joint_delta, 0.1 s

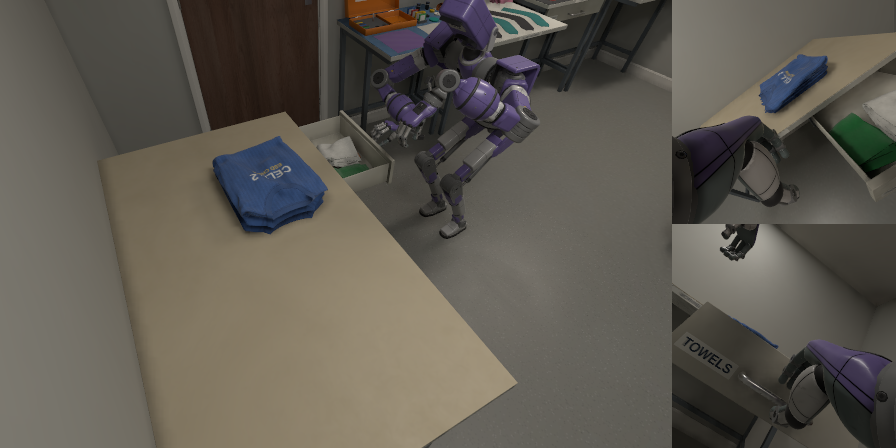R joints 90 34 -106 121 -48 -98 102, 519 -53 705, 82 -1 -58, 58 0 82, 34, tips 15 22 124, 21 71 125, 4 71 125, -13 72 122. L joints 130 54 -66 99 69 -87 41, 614 246 933, 0 0 -100, -100 0 0, 41, tips 15 -19 124, 21 -74 125, 4 -75 125, -13 -75 122. Torso joints 221. Base. Camera 1389 1105 1697, -34 -59 -73, -88 48 2

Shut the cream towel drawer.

R510497492490507502512501t500500500i500500500m500499500r500500500 L501500500500500499500501t500500500m500500500r500500500
